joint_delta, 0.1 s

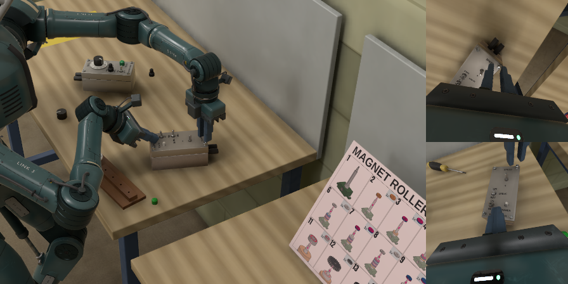R joints 67 17 -88 118 -157 77 70, 432 80 82, 64 40 -66, 53 -85 0, 0. L joints 85 16 -82 64 -97 94 90, 568 89 98, 0 0 -100, 67 -74 0, 15. Torso joints 397. Base. Camera 687 -1362 1247, -5 78 -63, 100 8 2

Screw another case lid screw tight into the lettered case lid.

R497499496492507497497501 L499487498484498495497500 B500500500
